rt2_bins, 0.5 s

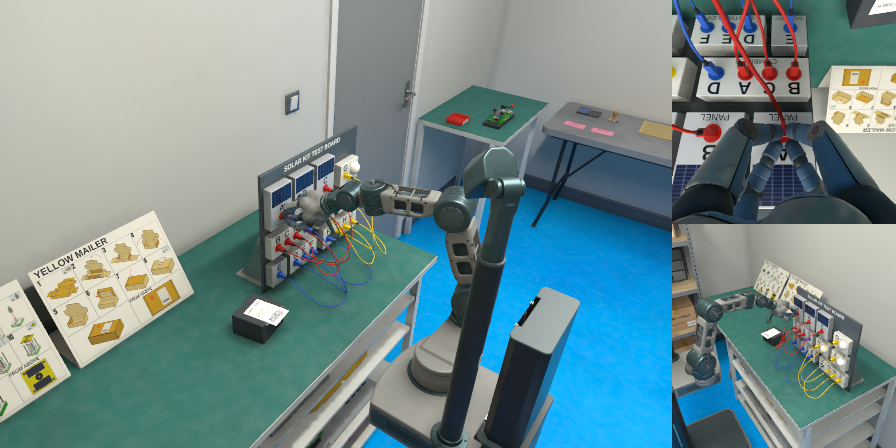R 640 -83 304, 82 3 -57, 38 72 58, 10, tips 0 -14 158, 15 0 161, 0 16 158, -16 0 157. Base. Camera -319 1044 1214, 49 -69 -53, -80 -60 4

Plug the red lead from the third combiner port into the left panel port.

0 134 129 127 128 128 128 255 128 128 128 128 128 128 128 128 128 128 128 128 128 128 128
